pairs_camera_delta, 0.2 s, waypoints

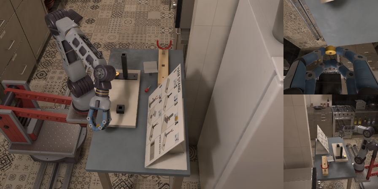R -204 150 1188, -16 97 18, 97 19 -17, 20, tips 19 -18 146, 18 18 146, -18 4 145, -18 -5 145. Base. Camera 1121, -2 -65 -76

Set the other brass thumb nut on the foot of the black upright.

position x=+9 y=-14 z=+13 rotation rx=+0.8 ry=+3.6 rz=+2.9 grip=-14 thumb thumb_x=+0 thumb_y=+28 thumb_z=-14 index index_x=+0 index_y=-40 index_z=-23 middle middle_x=+0 middle_y=-36 middle_z=-26 ring ring_x=+0 ring_y=+35 ring_z=-25 | base forward=+0 left=+0 turn_left=+0.0
